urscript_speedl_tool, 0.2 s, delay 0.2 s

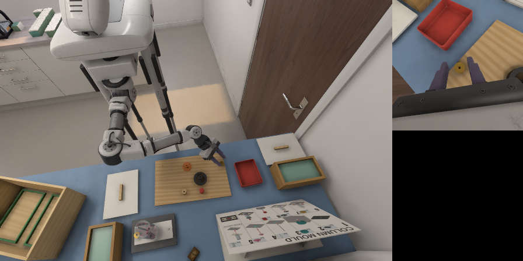R 83 878 385, 61 71 -36, -51 0 -86, 40. Base. Camera 932, -5 83 55, 100 5 0

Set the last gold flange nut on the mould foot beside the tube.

speedl(in_tool([-0.023, 0.001, 0.025, 0.00, 0.00, 0.00]), a=5)
rq_move(163)
set_base([0.000, 0.000, 0.00])
